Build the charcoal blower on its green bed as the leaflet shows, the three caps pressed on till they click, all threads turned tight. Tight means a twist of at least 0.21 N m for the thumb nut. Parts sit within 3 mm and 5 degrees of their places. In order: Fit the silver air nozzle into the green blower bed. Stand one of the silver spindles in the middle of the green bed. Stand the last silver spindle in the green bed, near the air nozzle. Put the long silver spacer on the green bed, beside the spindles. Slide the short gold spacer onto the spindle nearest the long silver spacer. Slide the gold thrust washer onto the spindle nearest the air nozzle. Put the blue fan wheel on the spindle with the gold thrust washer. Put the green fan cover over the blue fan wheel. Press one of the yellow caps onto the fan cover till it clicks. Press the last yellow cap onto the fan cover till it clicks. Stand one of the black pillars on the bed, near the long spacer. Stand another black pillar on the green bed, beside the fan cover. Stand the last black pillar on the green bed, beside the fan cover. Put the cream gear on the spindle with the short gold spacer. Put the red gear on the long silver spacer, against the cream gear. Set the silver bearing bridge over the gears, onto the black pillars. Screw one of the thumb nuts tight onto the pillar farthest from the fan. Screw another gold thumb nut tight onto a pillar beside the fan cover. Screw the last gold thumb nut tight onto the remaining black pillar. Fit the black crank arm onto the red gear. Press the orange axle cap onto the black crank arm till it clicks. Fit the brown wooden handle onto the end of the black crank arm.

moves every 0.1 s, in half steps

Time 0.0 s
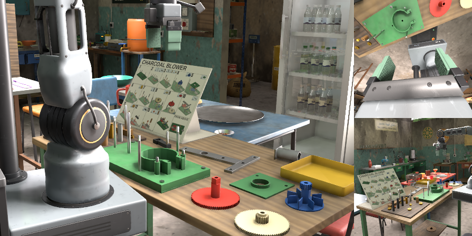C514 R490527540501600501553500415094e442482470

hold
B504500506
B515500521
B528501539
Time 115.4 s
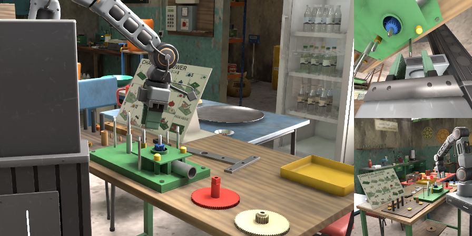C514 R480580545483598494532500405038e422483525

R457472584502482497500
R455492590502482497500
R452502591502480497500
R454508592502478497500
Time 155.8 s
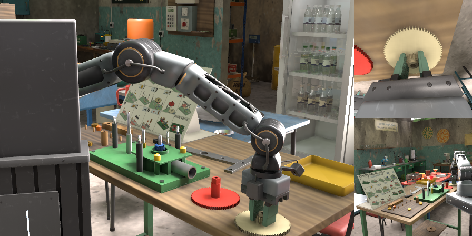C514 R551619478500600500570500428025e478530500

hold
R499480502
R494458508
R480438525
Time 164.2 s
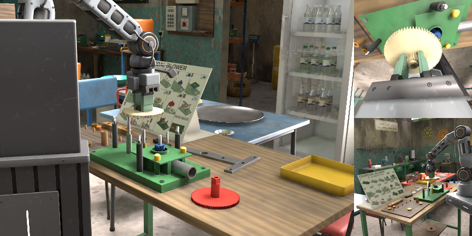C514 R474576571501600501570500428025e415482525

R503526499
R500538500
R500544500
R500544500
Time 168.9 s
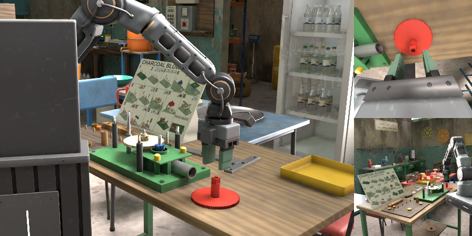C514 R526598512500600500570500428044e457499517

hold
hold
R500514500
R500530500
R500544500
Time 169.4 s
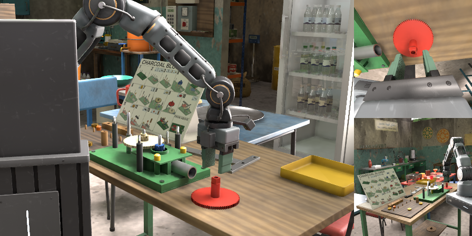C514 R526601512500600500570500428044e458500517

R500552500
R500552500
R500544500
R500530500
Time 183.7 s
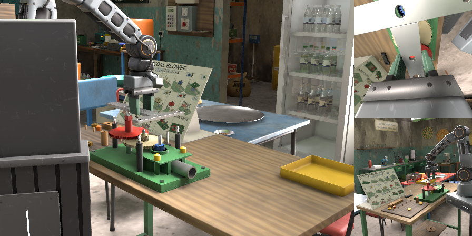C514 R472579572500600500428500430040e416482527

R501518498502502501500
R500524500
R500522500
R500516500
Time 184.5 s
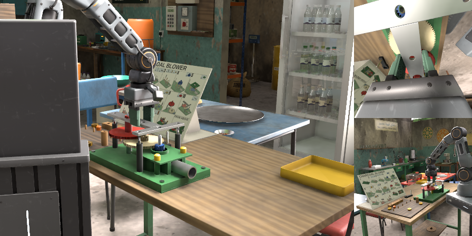C514 R472587572500600501428501431040e421483530

R500514500
R500520500
R500522500498500496500
R500522500
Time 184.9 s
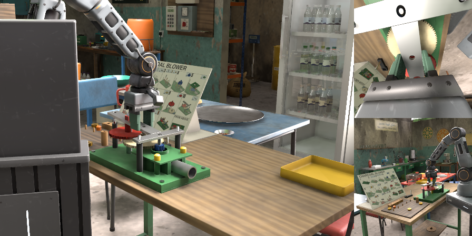C514 R472591572500600501428501431039e423484532

R499518502
R500512500
R500510500
hold
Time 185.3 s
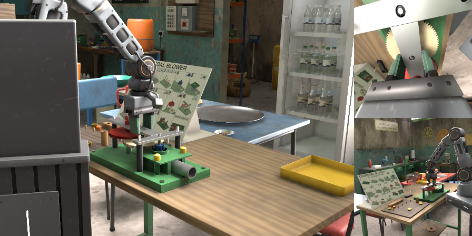C514 R472593572502600500428501431040e424484533

R500504500
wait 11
R500498500
R500494500
R498490499
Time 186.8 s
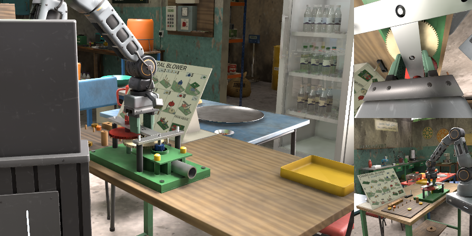C514 R472592572501600501428501431040e424484532

R499490497
R501498498
R500506500
R500508500
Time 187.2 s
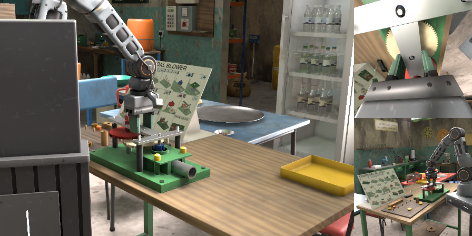C514 R472593572501600501428501431040e424484532

R500506500
R500504500
R500504500
hold
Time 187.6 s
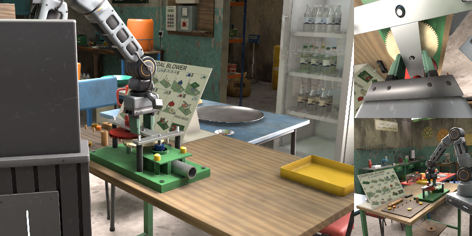C514 R472593572502600500428501431040e424484533

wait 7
R500502500502500501510
R500502500502500501508
hold
hold
hold
hold
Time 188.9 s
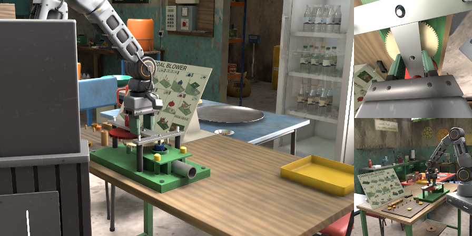C514 R472594572502600500428501431040e424484533

hold
hold
hold
hold
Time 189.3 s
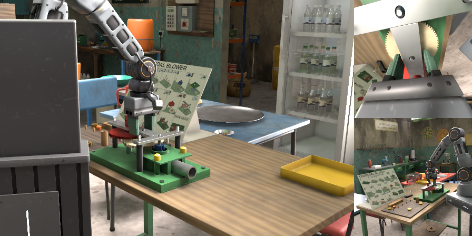C514 R472594572501600501428501431048e424484533

hold
hold
R500480500500498500500
R496456502500496500500
R482434512500486500500
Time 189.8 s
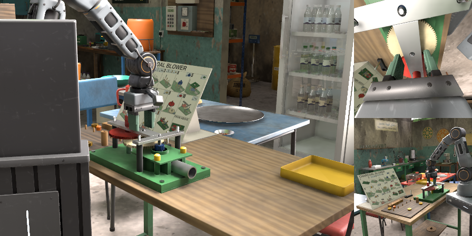C514 R472589572501600501429501430048e421484531

R467426526499474502500
R448446540499468502500
R434476550500466500500
R431500555500464500500
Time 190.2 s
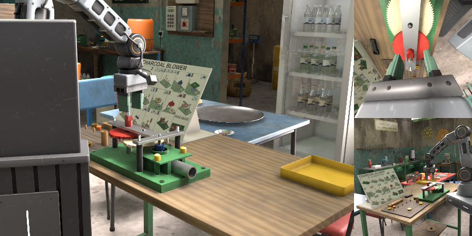C514 R461577580501600501446501416048e413482526

R433514551499464502500
R436524548501464503500
R438528547501464503500
R438528547500464500500
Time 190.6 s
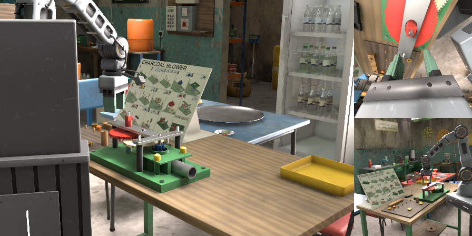C514 R447582591500600500472500404048e414483530

R438528547500464500500
R438530547501464503500
R437534549502464501500
R436544551500464500500
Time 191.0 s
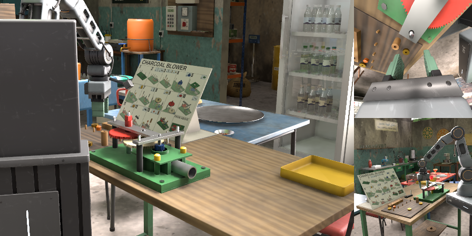C514 R433588601500600500499500400048e414484538

R437554549500464500500
R447568541502468501500
R462576530502474501500
R480564515502484501500
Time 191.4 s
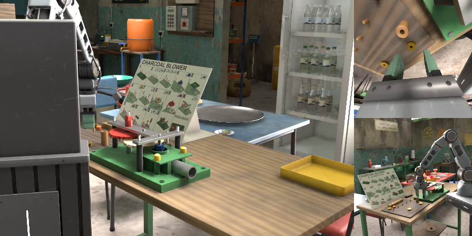C514 R421602610501600500523500403048e413489553

R494542505
R498522499
R500508500500500500500
hold
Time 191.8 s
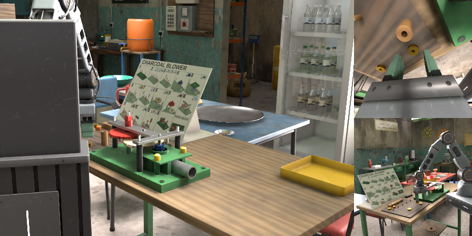C514 R421608611500600500525500403048e413492558

hold
hold
R500514500
R501528498
R502534501
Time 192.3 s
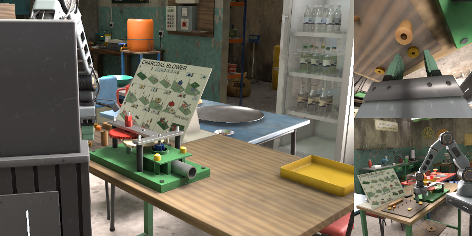C514 R421611611500600500525500403048e414493560

R500536500
R500528500
R500516500
R500506500
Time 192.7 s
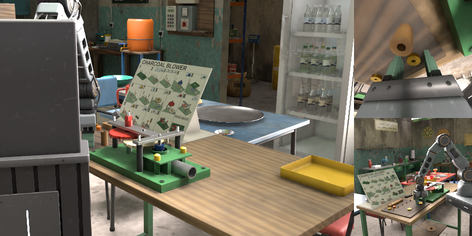C514 R421617611500600500525500403048e414496564

R500502500
hold
R500500500499500502494
hold
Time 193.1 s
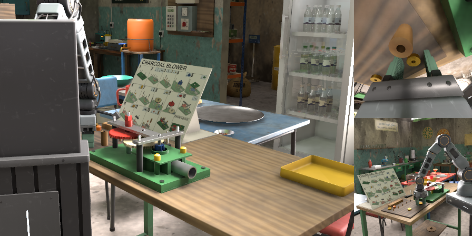C514 R421617611500600500525500403048e415496565

hold
hold
R500500500500500500494
hold
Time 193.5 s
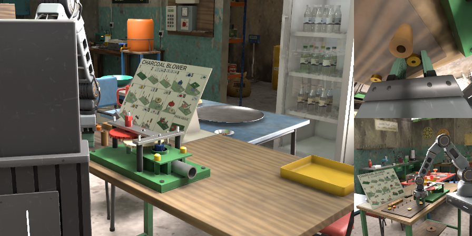C514 R421617611500600500525500403036e415496565

R500500500500500500494
hold
R500500500500500500494
hold
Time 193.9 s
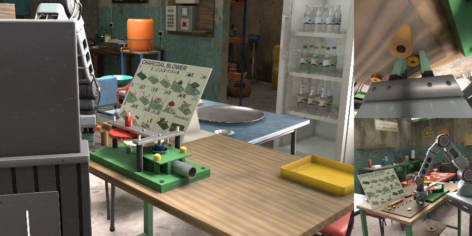C514 R421617611500600500525500403029e415496565

R500500500500500500494
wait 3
R501482498500496500500
R501466498500488500500
R504460498500464500500
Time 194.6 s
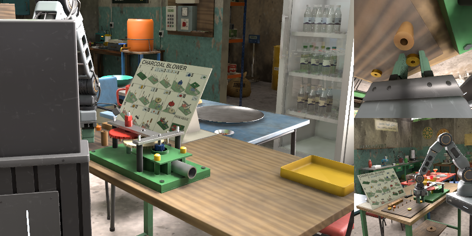C514 R421612611500600500533500406029e414494562

R507460497500442500500
R508462496500432500500
R509466494499428502500
R511470495499426502500
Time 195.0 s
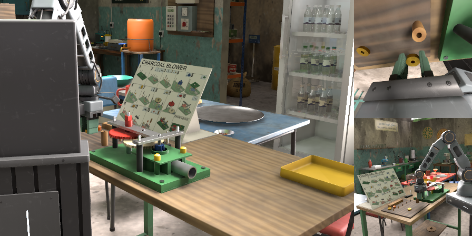C514 R423604610500600500577500436029e414490555

R512474496500428500500
R512474494500428500500
R512476494500428500500
R513478495500428500500
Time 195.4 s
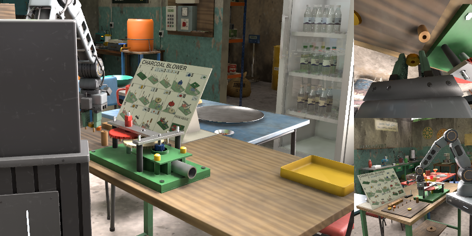C514 R426599608500600500599500486029e414488551

R515478493498426499500
R515478493498426499500
R516480494500428500500
R517480492500428500500
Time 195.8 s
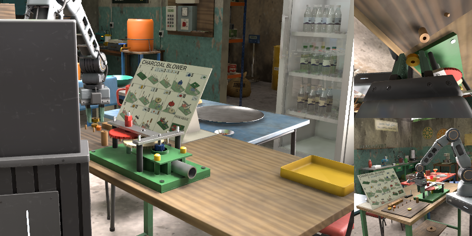C514 R429594607501600499591499541029e414487547

R516482491500428500500
R516482491500428500500
R517482492500428500500
R517482492498428499500
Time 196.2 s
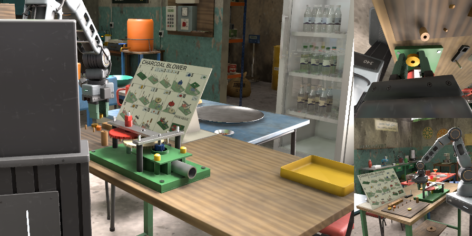C514 R433590605502600500555499583029e415485543

R517482492498428499500
R520482492500426500500
R520482492502426501500
R520480489500428500500
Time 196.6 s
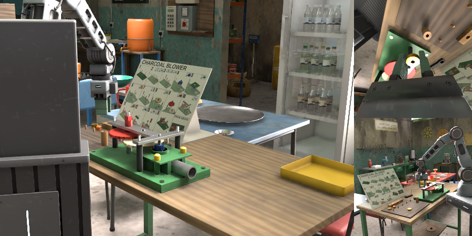C514 R437586603502600501502499600029e415484539

R520480489500428500500
R522480489500428500500
R525478488500428500500
R528478488500430500500
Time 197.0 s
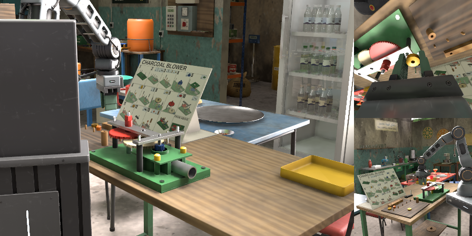C514 R443581601501600502449499586029e415483535

R528482488500438500500
R521496490500462500500
R515510493
R507512497
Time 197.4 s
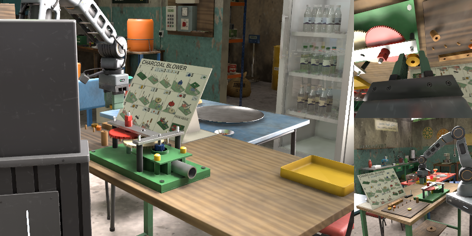C514 R447581599501600502430499572029e415483534

hold
hold
R500500500
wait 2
R499504497
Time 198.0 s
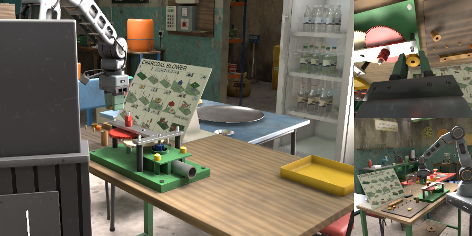C514 R447582599501600502430499572029e416483535

R499510497
R498518499
R500526500
R500524500
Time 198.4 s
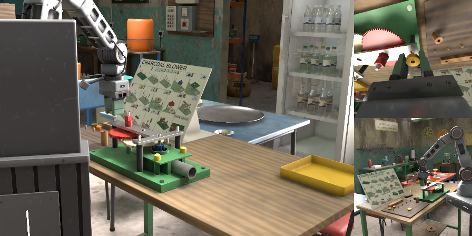C514 R447586598501600502430499572029e416484537

R500518500
R500518500
R500520500
R500512500
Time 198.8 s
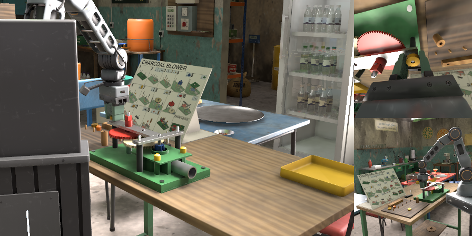C514 R447590598501600502430499572029e418485539

R500502500
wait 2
R500502500500544500492
R500502500501590503500
R500502500501604503500
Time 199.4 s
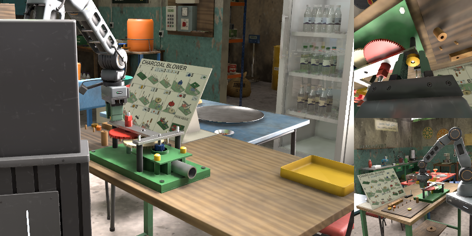C514 R447590598501600502458499591029e418485539

R500502500502606501500
R500502500502606501500
R500502500501606503500
R500502500501606503500
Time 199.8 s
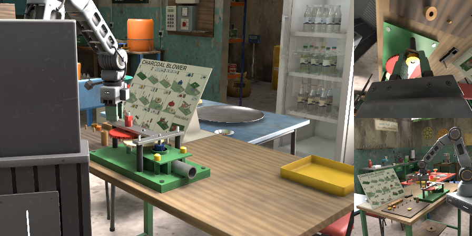C514 R447590598501600502536498593029e418485539

R500502500500606500500
R500502500500606500500
R500502500501606503500
R500502500501608503500
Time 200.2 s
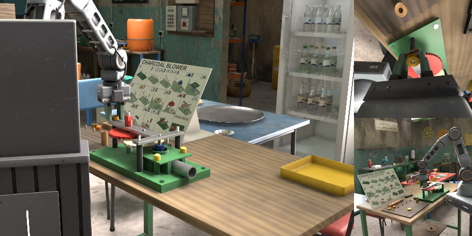C514 R447590598501600502592498538029e418485539

R500502500502608501500
R500502500502606501500
R500502500501606503500
R499502502501606503500
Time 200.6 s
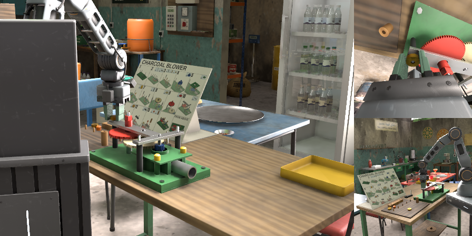C514 R447590598501600502591500459029e418485539

R499502502501606503500
R499502502501606503500
R499502502501606503500
R499502502502606501500
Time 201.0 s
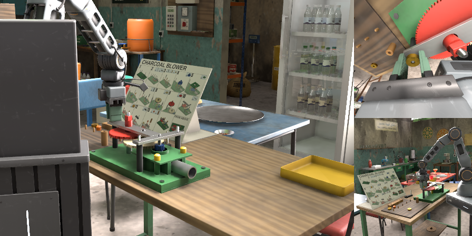C514 R447590598501600502534501406029e418485539

R499502502502608501500
R499502502502608501500
R499502502502606501500
R499502502502606501500
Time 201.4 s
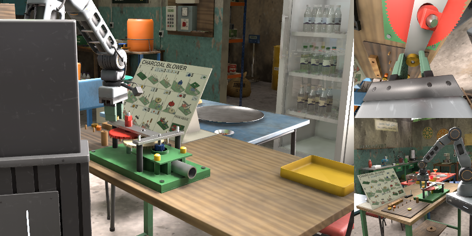C514 R447591598501600501454502411029e418485540

R500500500502606501500
R502500501502606501500
R502500501502606501500
R502500501502606501500
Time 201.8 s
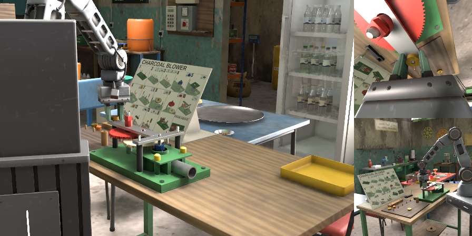C514 R447591598501600502404502472029e418485539

R500500500502598501500
R500500500502560501500
hold
R500500500499502502500
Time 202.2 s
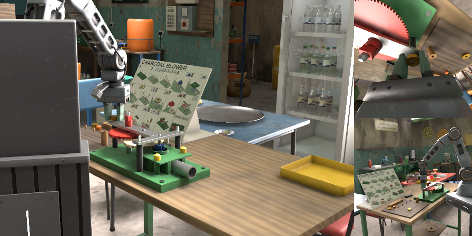C514 R447591598501600502402501519029e418485539

hold
hold
R500502500500500500510
R500502500500500500506
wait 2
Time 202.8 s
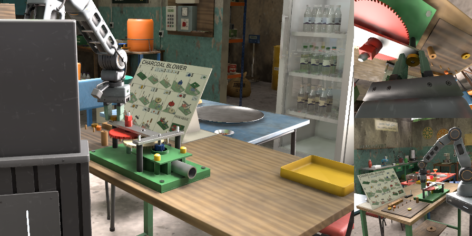C514 R447591598501600502402501519031e418485540

hold
hold
R500498500500492500500
R499498502500456500500
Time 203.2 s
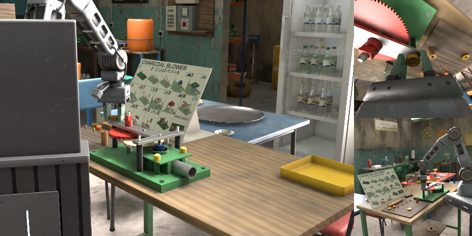C514 R447591598501600502401501516034e418485540

R499500502500416500500
R500500500500398500500
R500500500499394497500
R500500500499394497500
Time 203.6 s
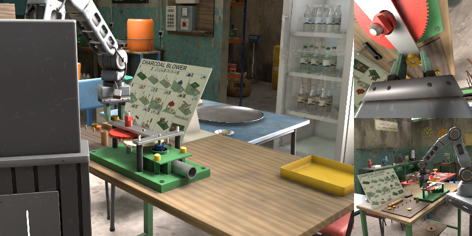C514 R447591598501600502415502447034e418485540

R500500500500394500500
R501500498500394500500
R501500498498394499500
R500500500499396497500
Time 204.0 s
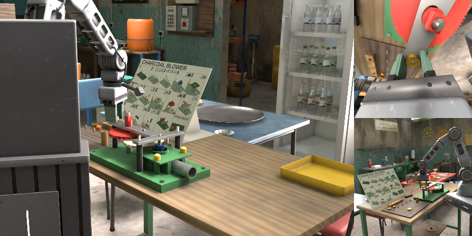C514 R447591598501600502481502402034e418485540

R500500500500396500500
R498500499500394500500
R500500500499394497500
R500500500499394497500
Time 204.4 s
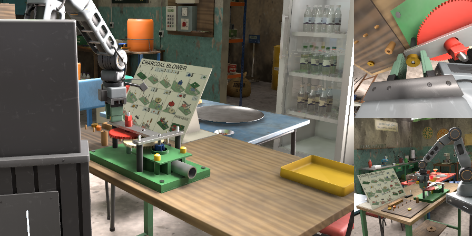C514 R447591598501600502558501419034e418485539

R500500500500394500500
R500500500500396500500
R500500500498396499500
R500500500499394497500
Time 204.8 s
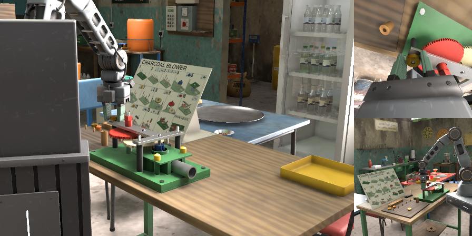C514 R447591598501600502599500486034e418485539

R502500501499394497500
R503500499498394499500
R500500500500394500500
R500500500500396500500
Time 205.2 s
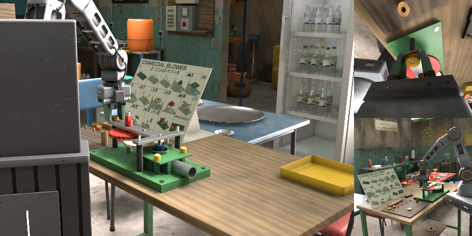C514 R447591598501600502578498563034e418485540

R500500500499394497500
R500500500499394497500
R500500500500394500500
R500500500500394500500
